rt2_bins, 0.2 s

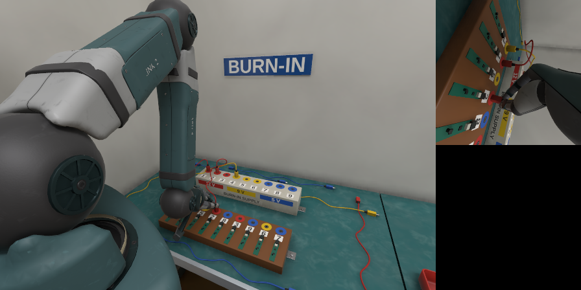R 436 183 61, 71 -21 -67, 29 96 1, 0, tips 13 41 124, 16 56 126, 6 45 63. Base. Camera 62 -236 508, 64 66 -39, 70 -71 -6

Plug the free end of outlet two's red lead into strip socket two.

0 128 128 134 128 128 128 253 128 128 128 128 128 128 128 128 128 128 128 128
